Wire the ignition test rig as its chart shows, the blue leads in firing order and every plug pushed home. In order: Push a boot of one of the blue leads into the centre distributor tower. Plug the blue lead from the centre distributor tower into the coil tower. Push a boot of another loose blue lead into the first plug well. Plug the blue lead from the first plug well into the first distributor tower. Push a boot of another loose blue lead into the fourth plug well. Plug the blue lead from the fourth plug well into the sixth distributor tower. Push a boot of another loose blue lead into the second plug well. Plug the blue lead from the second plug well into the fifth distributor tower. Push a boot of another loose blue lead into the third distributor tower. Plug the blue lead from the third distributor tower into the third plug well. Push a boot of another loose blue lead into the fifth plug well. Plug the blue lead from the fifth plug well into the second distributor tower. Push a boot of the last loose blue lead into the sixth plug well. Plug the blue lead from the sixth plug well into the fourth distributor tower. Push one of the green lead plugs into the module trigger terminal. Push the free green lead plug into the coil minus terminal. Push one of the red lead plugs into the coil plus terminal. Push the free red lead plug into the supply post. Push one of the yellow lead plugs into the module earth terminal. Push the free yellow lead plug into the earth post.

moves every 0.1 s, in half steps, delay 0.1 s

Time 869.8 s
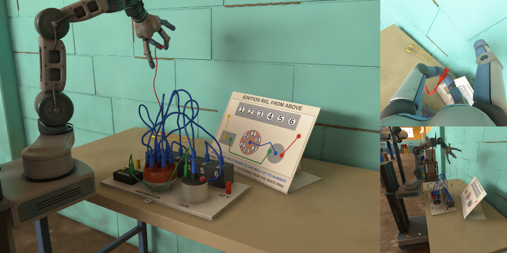C516 R471520629542569559582500442007t500487657i597500656m500513657r403500656e391497552

R558500468502510498500e525506509
R577498458502512498500e535506508
R585498453502514496500e544504505
R596498450504516496500
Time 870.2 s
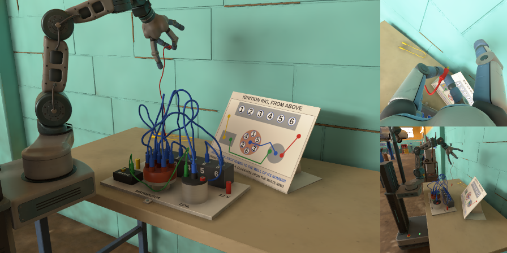C516 R483520622547568556577500436007t500487657i597500656m500513657r403500656e398498553

R594502448504516496500
R590498443502516496500
R589500441502518496500
R587500439502518496500
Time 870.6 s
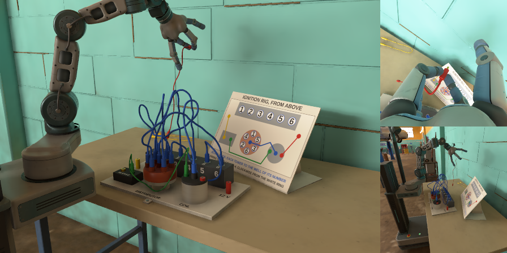C516 R504520610555566552569500427007t500487657i597500656m500513657r403500656e409499552

R583500436500518498500
R584500432500518498500
R582502430500518496500
R578502428500520496500
